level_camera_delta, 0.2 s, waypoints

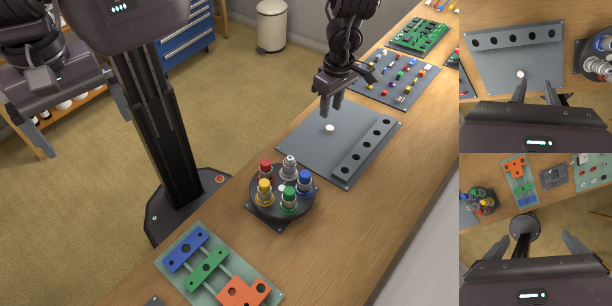R -249 323 337, 0 100 0, -83 0 -55, 110. L 206 586 625, 0 100 -1, -82 0 -58, 36. Base. Camera 1581, -8 76 64, 99 10 0

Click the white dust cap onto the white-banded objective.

R500500500 L515505531500500500500 B500500500
